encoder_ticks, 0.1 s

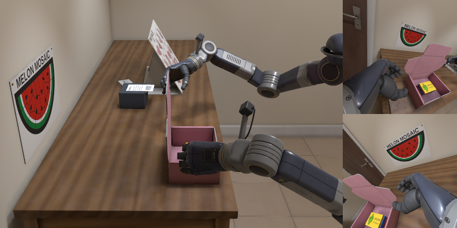R joints 47 66 -45 66 97 -66 25, 640 -223 967, 3 90 -42, 100 -4 0, 36, tips 15 20 125, 21 71 126, 4 71 125, -12 72 122, -28 90 109. L joints 56 65 -48 80 94 -73 25, 578 230 960, -1 -82 -58, -100 3 -3, 42, tips 15 -18 124, 21 -74 126, 4 -74 125, -12 -74 122, -28 -91 109. Torso joints 417. Base. Camera 643 1076 1464, 1 -91 -42, -100 -1 -1
2587,2798,1539,2802,3152,1294,2336,36,15,20,125,21,71,126,4,71,125,-12,72,122,-28,90,109,2684,2784,1507,2956,3119,1222,2338,42,15,-18,124,21,-74,126,4,-74,125,-12,-74,122,-28,-91,109,417,0,0,2048

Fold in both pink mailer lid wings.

2559,2811,1545,2762,3152,1304,2324,27,15,25,124,21,68,125,4,70,125,-13,72,122,-27,83,109,2618,2778,1532,2879,3130,1273,2355,35,15,-22,124,21,-71,126,4,-72,125,-12,-72,122,-28,-91,109,417,0,0,2048
